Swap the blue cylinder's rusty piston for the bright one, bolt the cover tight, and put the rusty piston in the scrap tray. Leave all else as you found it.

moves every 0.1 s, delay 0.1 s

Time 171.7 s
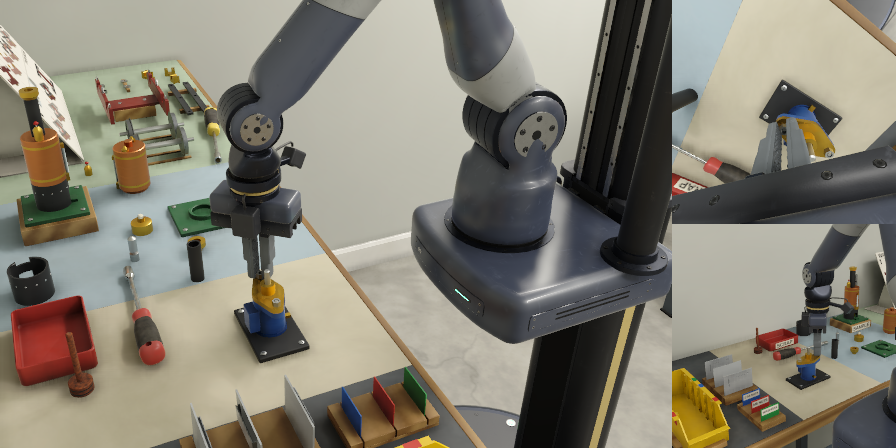C531 R476644456500600500593500462009e523517473

R501500499500551500510
R500500499500531500507
R500500499500511500500
hold
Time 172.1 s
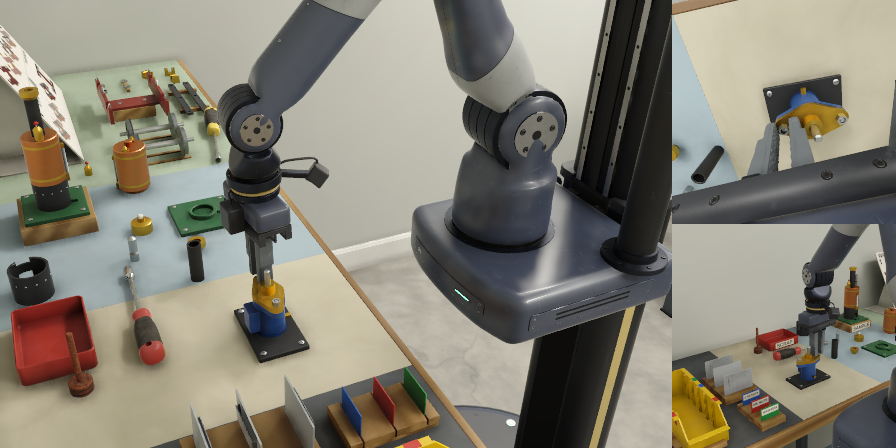C531 R476644455500600500549500413018e523517473

R501499501500496500500
R500499501500477500500
R500500501500457500500
R500500500499448500500
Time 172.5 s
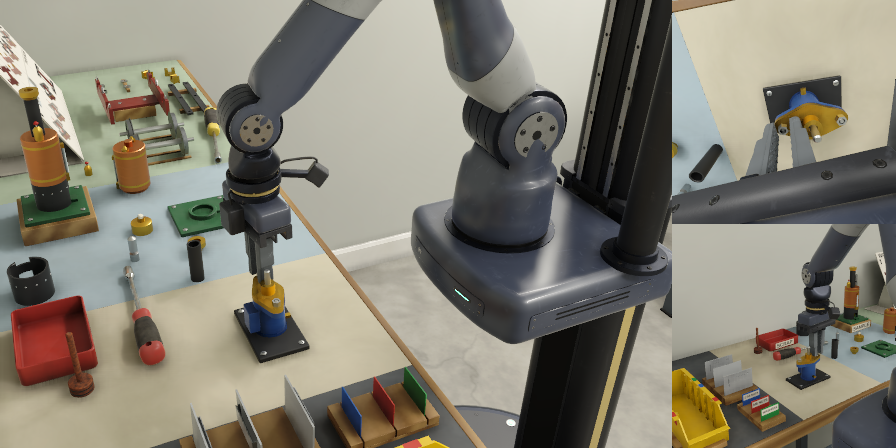C531 R476644455500600500559500420016e523517473

R501499500499447500500
R501499501499446500500
R500500501500446500500
R500500501500447500500
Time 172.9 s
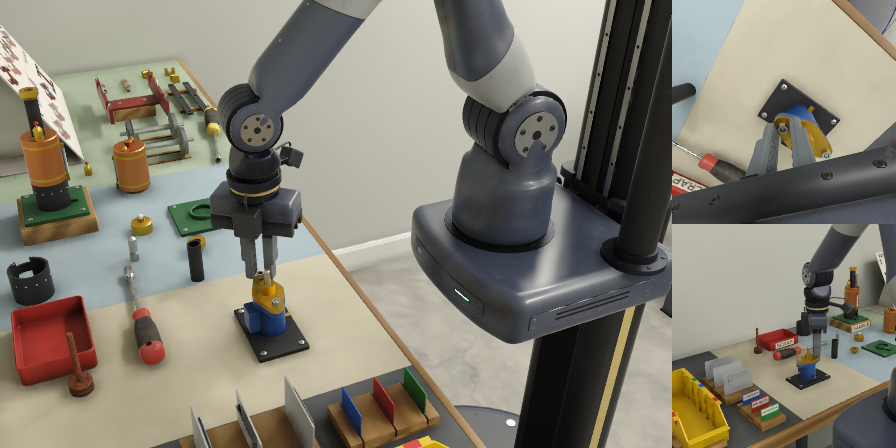C531 R476644455500600500599500486016e523517473

R500500500499446500500
R501499500499447500500
R501499501500446500500
R500499501500446500500
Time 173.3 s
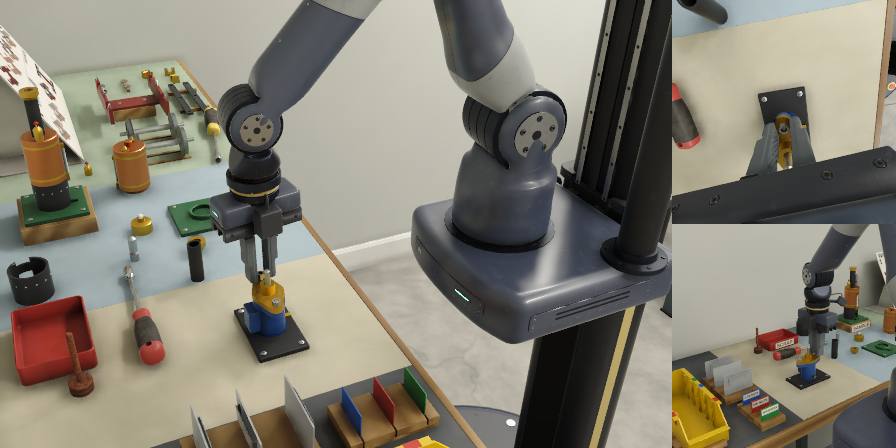C531 R476644455500600500579500561016e523517473

R500500500500446500500
R500500500500447500500
R501500501500446500500
R501500501499446499500
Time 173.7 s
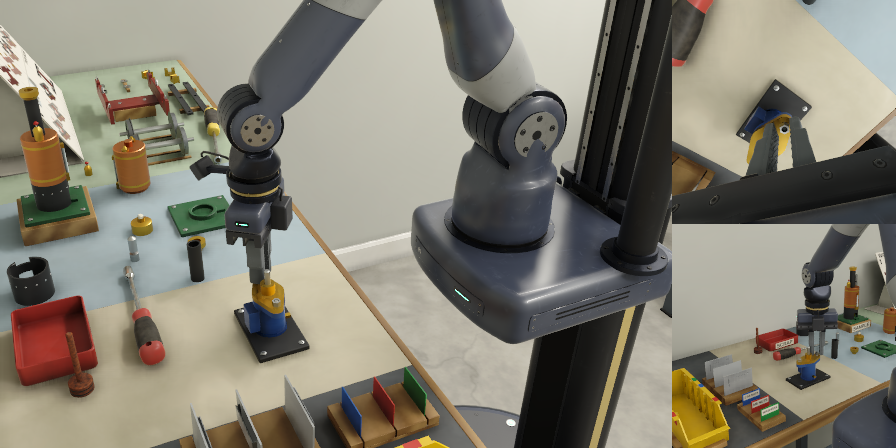C531 R476644455500600500511500599016e523517473

R501499501499447499500
R500499500500447500500
R500499500500447501500
R500500500500446500500
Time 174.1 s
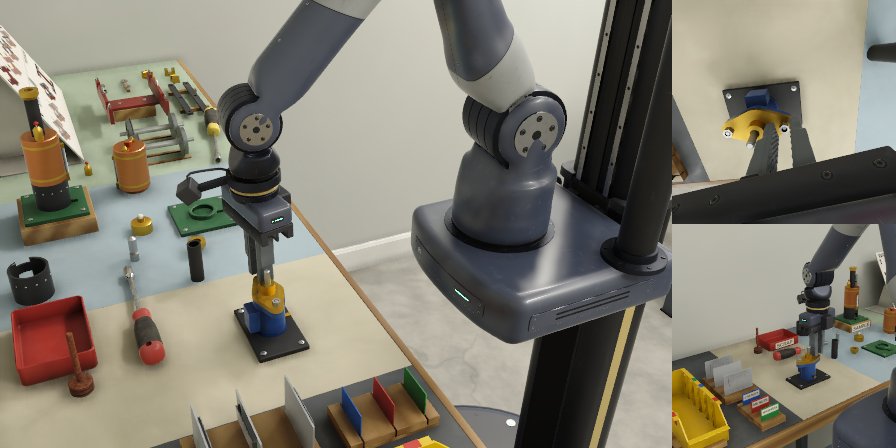C531 R476644455500600500436500576016e523517473

R501500501500446499500
R501500501499446500500
R501500501499447500500
R500499501500446500500
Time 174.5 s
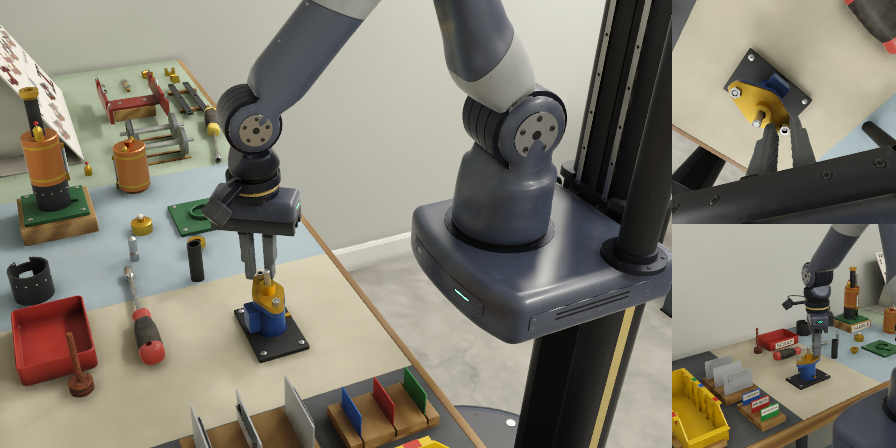C531 R476644455500600500400500506016e523517473

R500499500500447500500
R500500500500446500500
R500500501500450500500
R500499501499468500500
